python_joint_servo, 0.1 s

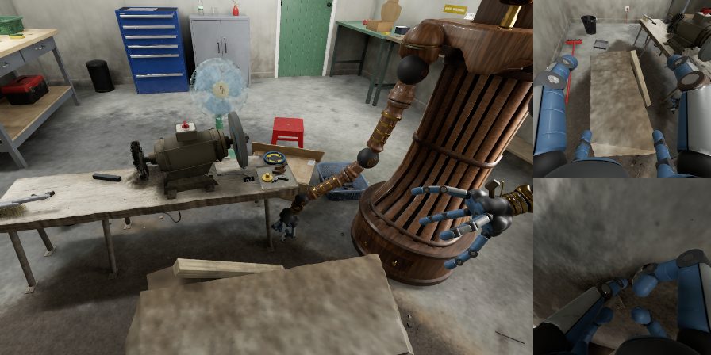R joints 5 9 30 50 -10 -36 -112, 541 -508 53, 28 -24 -93, 16 97 -20, 15, tips 0 0 179, 34 0 132, 0 35 132, -34 0 132. L joints 80 31 -74 135 56 -76 130, 643 196 758, 66 -56 -50, -13 -74 66, 195, tips 0 110 179, 110 0 179, 0 -110 179, -110 0 179. Torso joints 31. Base. Camera 1350 283 1313, -52 -61 -60, -77 64 2
right.servo_j([0.084, 0.153, 0.532, 0.874, -0.171, -0.633, -1.946])
right.gripper.move(0.015)
right.move_thumb(0.000, 0.000, 0.179)
right.move_index(0.034, 0.000, 0.132)
right.move_middle(0.000, 0.035, 0.132)
right.move_ring(-0.034, 0.000, 0.132)
left.servo_j([1.394, 0.535, -1.300, 2.360, 0.982, -1.322, 2.261])
left.gripper.move(0.195)
left.move_thumb(0.000, 0.110, 0.179)
left.move_index(0.110, 0.000, 0.179)
left.move_middle(0.000, -0.110, 0.179)
left.move_ring(-0.110, 0.000, 0.179)
torso.move(0.031)
base.move(0.000, 0.000, 0.000)

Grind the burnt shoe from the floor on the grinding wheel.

right.servo_j([0.123, 0.200, 0.539, 0.759, -0.213, -0.554, -1.956])
right.move_index(0.034, 0.000, 0.133)
